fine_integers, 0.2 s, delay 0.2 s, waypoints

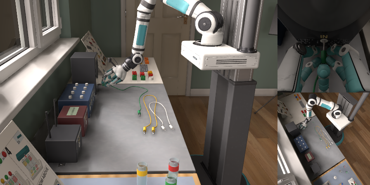R 572 -302 787, 75 -7 -66, -58 -54 -61, 24, tips 0 -26 147, 23 -8 147, 9 8 145, 12 -17 93, -12 -4 146. Base. Camera 625 1409 1357, -14 -93 -35, -99 14 1
57202,-30176,78730,-22467,12811,-10749,2365,0,-2641,14665,2298,-752,14671,891,850,14521,1215,-1683,9301,-1228,-368,14551,0,0,0

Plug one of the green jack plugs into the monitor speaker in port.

58589,-30265,78817,-22478,12759,-10568,879,0,-2636,14666,2293,-746,14675,-55,122,13855,1257,-1680,9401,-182,169,13899,-14,6,0
